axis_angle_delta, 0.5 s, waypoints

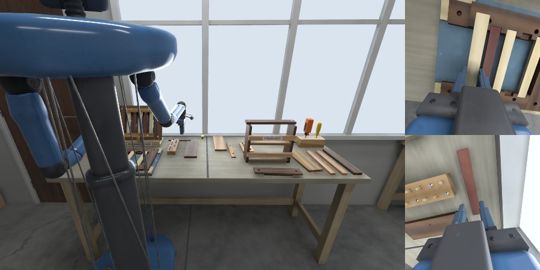R 475 -586 79, 0 2 -100, 82 -57 -1, 33. L 371 -31 83, 26 -16 -95, -53 -85 0, 27. Base. Camera -844 13 648, 79 -48 -38, -52 -85 0

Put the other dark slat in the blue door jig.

right position: 0.2 -0.5 -0.9; rotation: -0.58 0.04 0.82 1.9
left position: 0.0 0.0 0.0; gripper: 0.0
base: 0.0 0.0 0.0
